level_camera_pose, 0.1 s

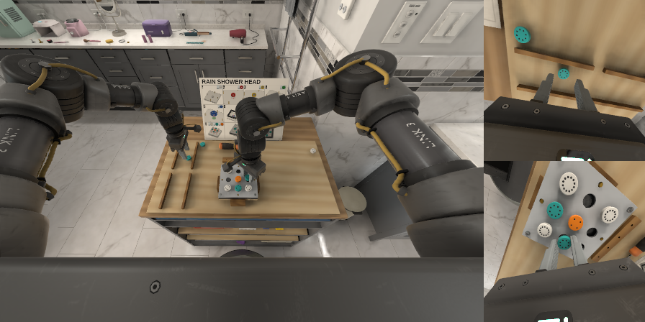R 26 551 319, 0 100 0, -70 0 71, 25. L -261 585 467, 0 100 0, -1 0 -100, 41. Base. Head 0 54. Camera 652, 0 81 58, 100 0 0
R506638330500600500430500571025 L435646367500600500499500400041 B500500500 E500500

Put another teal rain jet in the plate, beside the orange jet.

R506638330500600500430500571019 L435649367
